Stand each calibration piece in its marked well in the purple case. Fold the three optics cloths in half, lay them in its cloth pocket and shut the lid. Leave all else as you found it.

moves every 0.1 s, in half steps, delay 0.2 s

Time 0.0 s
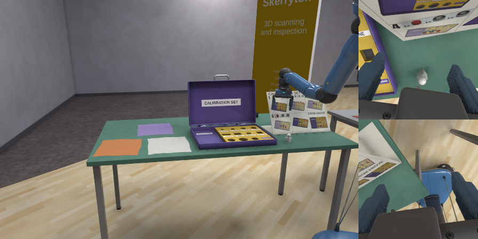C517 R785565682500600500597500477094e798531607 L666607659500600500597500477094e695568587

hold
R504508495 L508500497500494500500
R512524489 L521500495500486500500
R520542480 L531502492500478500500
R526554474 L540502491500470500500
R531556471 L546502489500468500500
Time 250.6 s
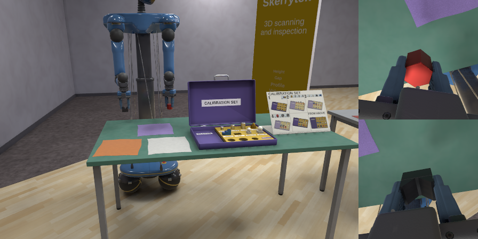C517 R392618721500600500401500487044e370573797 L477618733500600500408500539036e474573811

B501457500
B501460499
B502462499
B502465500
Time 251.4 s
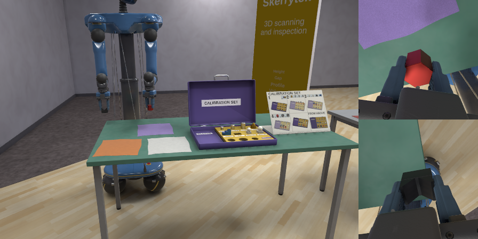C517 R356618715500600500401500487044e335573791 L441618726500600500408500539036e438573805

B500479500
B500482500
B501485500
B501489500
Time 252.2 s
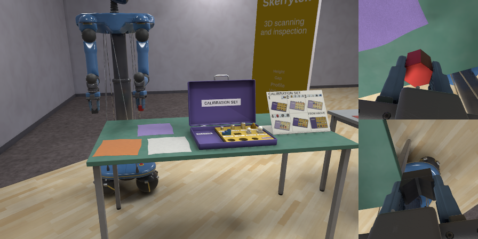C517 R340618712500600500401500487044e319573788 L425618724500600500408500539036e422573802

B500495504
B500492507
B500488509
B501485512
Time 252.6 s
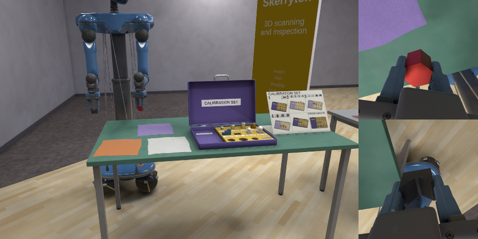C517 R340618712500600500401500487044e317573787 L424618724500600500408500538036e420573803

B501481515
B501478518
B501475521
B502472524
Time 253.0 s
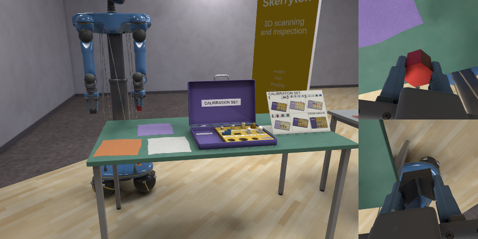C517 R338618710500600500401500483044e313573785 L421618725500600500406500535036e415573803

B502469526
B502466528
B502463531
B502460534
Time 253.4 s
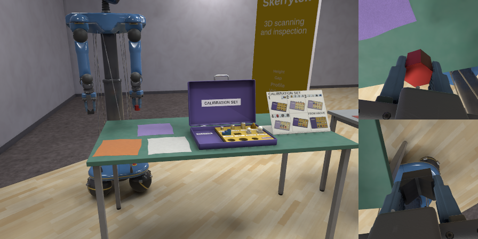C517 R335618706500600500403500476044e304573778 L417618727500600500404500528036e405573805

B502457536
B503455537
B503452540
B503450542
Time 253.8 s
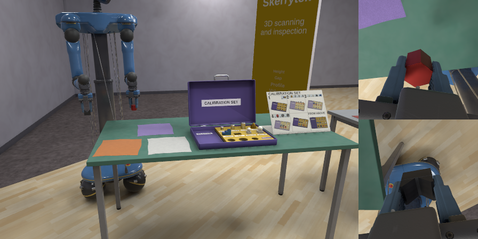C517 R330618700500600500406500466044e292573769 L410618729500600500402500518036e390573805

B503448543
B504446545
B504444547
B504442548
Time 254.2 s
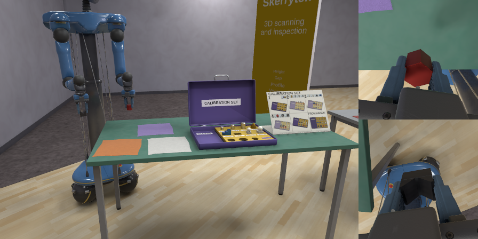C517 R325618691500600500411500454044e279573755 L400618731500600500400500505036e371573804

B504441549
B505440550
B505439551
B505437552
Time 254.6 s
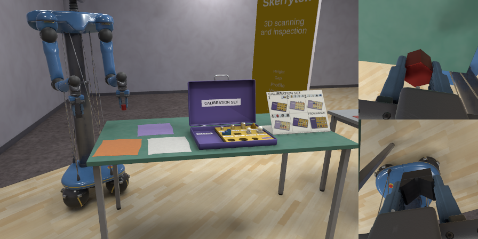C517 R321618681500600500419500442044e265573737 L389618731500600500400500490036e349573799

B505436553
B505436554
B505436554
B505436554
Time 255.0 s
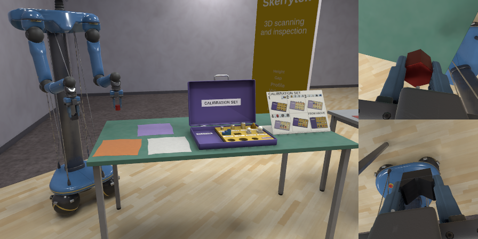C517 R318618669500600500429500429044e255573715 L378618729500600500403500474036e327573790

B505436554
B505435554
B505435553
B505436553
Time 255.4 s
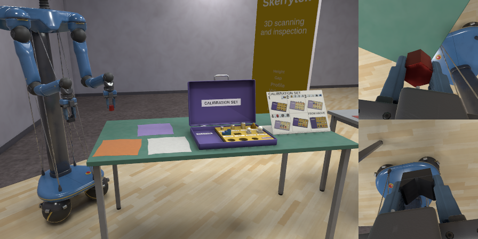C517 R318618656500600500442500418044e247573691 L366618726500600500409500458036e306573777

B505437553
B504438552
B504440551
B505440550
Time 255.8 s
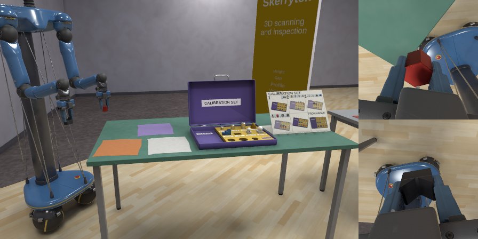C517 R319618644500600500457500410044e244573666 L355618721500600500417500444036e288573761

B505441548
B504443547
B503445546
B503447545
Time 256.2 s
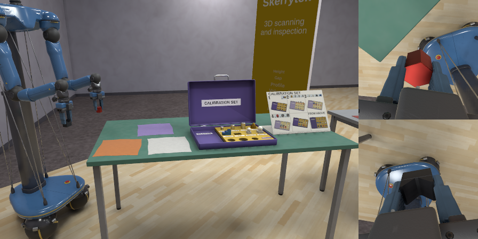C517 R323618633500600500471500404044e244573643 L346618714500600500427500432036e273573743

B504449543
B504451541
B503454539
B502456536
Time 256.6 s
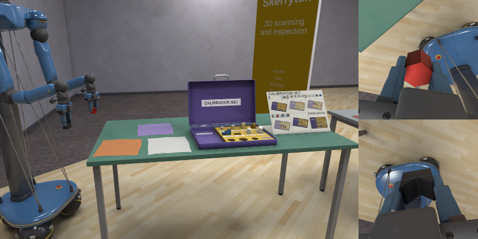C517 R327618623500600500485500401044e248573623 L339618707500600500437500422036e263573726

B502458534
B502461532
B502464530
B502467528
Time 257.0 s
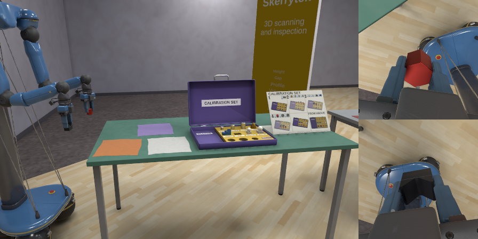C517 R332618615500600500496500400044e253573606 L334618700500600500447500415036e256573710

B502471525
B501474522
B501476520
B501479517
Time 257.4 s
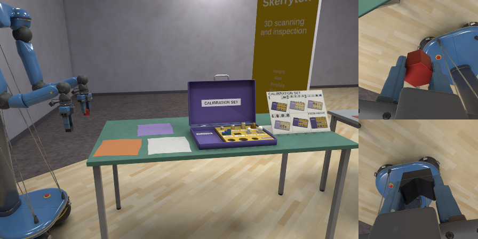C517 R336618610500600500505500400044e258573594 L331618695500600500454500411036e252573699

B501483514
B500487511
B500490508
B500494505
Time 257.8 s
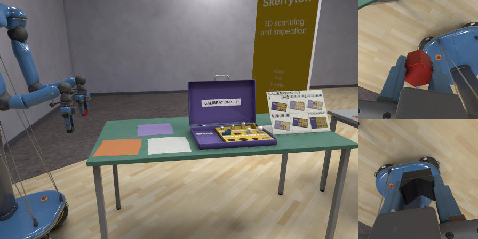C517 R338618607500600500510500401044e262573587 L329618692500600500459500409036e250573691

B500497503
B500498502
B500496503
B500493506
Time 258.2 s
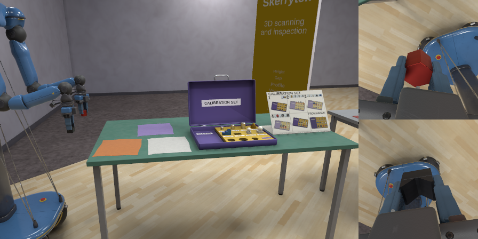C517 R339618607500600500512500401044e263573585 L328618691500600500461500408036e249573688

B500490509
B500486511
B500483514
B500479518
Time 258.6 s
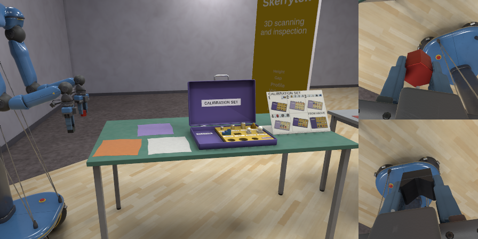C517 R340618606500600500514500401044e264573583 L327618690500600500462500407036e249573686

B500476520
B500473523
B500471525
B500468528
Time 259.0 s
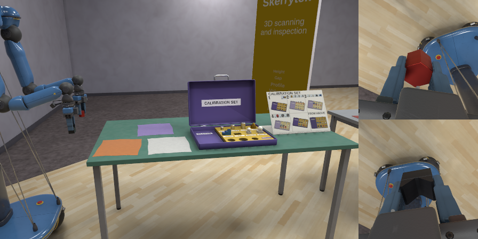C517 R342618603500600500519500402044e268573576 L325618687500600500467500406036e247573678

B500465530
B500461533
B500459535
B501457537
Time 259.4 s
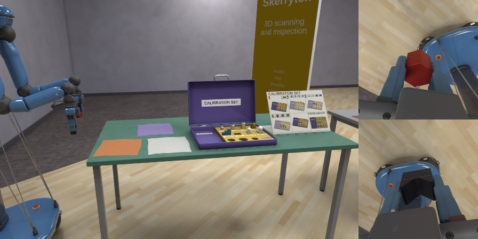C517 R346618600500600500528500404044e275573566 L322618681500600500476500403036e245573666

B501454539
B500452541
B500450543
B501448544
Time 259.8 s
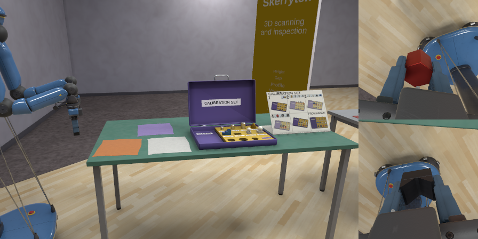C517 R352618595500600500538500408044e285573554 L319618673500600500487500401036e244573649

B501445546
B501444548
B502443549
B502442549
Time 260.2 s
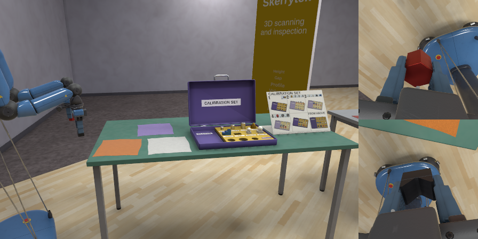C517 R360618590500600500551500414044e299573540 L316618663500600500501500400036e245573629

B501440551
B501439552
B502439552
B502438553
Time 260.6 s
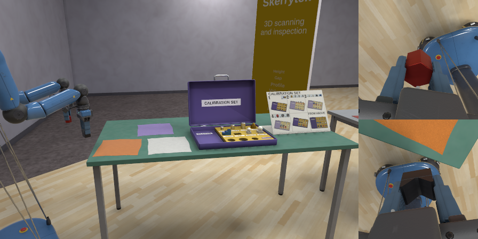C517 R370618586500600500564500423044e318573527 L316618652500600500516500401036e250573607

B501437554
B501437554
B502437554
B502437553
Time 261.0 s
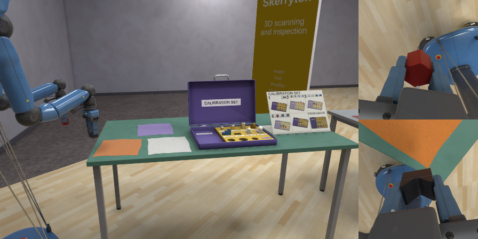C517 R381618584500600500575500434044e339573517 L316618639500600500532500405036e259573585

B502437553
B502438553
B501439553
B501439552
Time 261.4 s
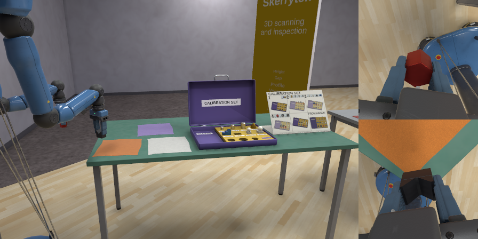C517 R392618583500600500585500448044e362573511 L319618627500600500548500412036e272573564

B501440551
B502442550
B501443549
B501444547
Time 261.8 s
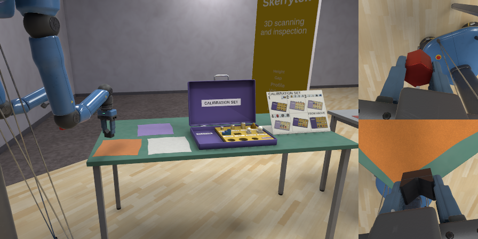C517 R403618585500600500593500462044e385573508 L324618616500600500561500421036e288573546

B501445546
B501447545
B501450543
B501452542
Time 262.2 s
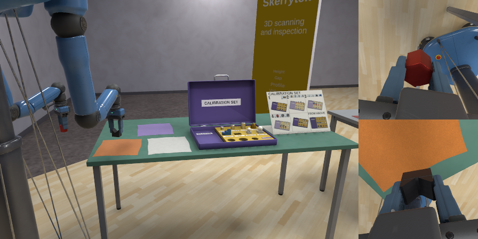C517 R412618587500600500597500477044e406573509 L330618607500600500572500431036e304573532

B501454540
R498498501 B500456537
B500458535
B500461533
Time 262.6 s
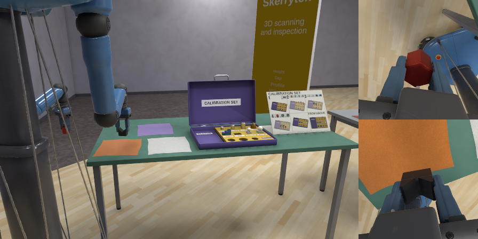C517 R420618591500600500599500490044e424573512 L336618599500600500581500441036e320573522

B500464531
B500467529
B500470526
B500473523
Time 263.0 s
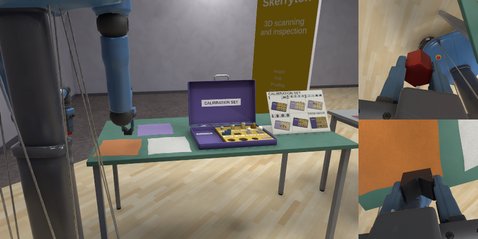C517 R426618594500600500600500500044e438573516 L341618594500600500586500450036e334573515

B500476521
B500478518
B500482515
B500485513
